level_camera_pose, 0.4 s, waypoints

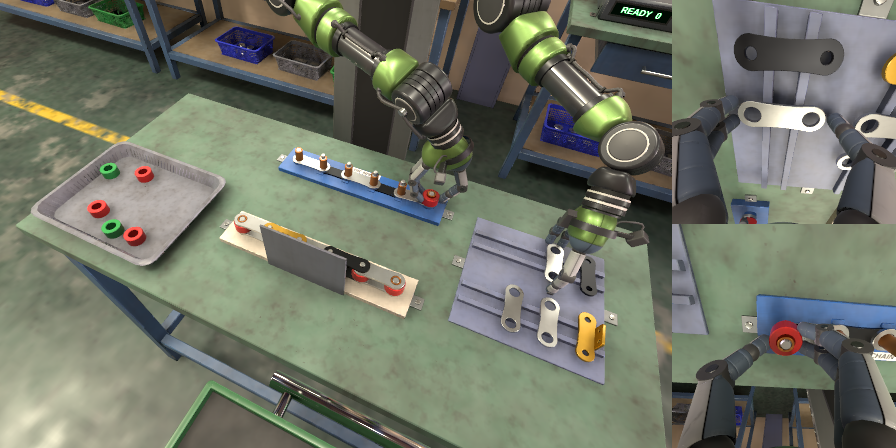R 215 556 524, -1 100 0, -97 -1 26, 27, tips 0 -22 145, 12 23 147, -12 22 146. L 429 576 371, 1 100 2, -41 2 -91, 98, tips 0 58 145, 12 -57 147, -12 -57 146. Base. Camera 1439, 2 78 62, 100 -2 0
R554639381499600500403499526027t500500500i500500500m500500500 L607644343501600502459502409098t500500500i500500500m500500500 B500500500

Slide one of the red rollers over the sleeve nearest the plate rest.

R553636381499600500403499526034t500496500i500504500m500505500 L607644343502600501460502409098t500499500 B500501500
